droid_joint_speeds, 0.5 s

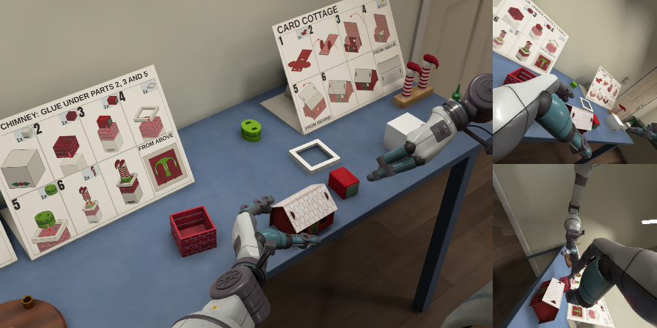R joints 79 76 -62 124 133 -33 -104, 591 -168 190, 53 47 -71, -31 88 35, 27, tips 21 25 153, 22 90 154, 9 55 93. L joints 74 61 -74 122 3 -11 139, 638 39 131, 3 -95 -30, -100 -3 0, 115, tips 22 10 153, 30 -126 155, 6 -126 154. Torso joints 433. Base. Camera -2 645 1021, 60 -47 -64, -61 -79 0

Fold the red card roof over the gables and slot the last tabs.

[0.00, 0.00, 0.00, 0.00, 0.00, 0.00, 0.00, 0.78, 0.000, 0.000, 0.000, 0.000, 0.000, 0.000, 0.000, 0.000, 0.000, 0.05, 0.04, -0.03, 0.06, -0.04, -0.02, 0.08, 0.03, 0.000, 0.000, 0.000, 0.000, 0.000, 0.000, 0.000, 0.000, 0.000, -0.001, 0.000, 0.000, 0.000]
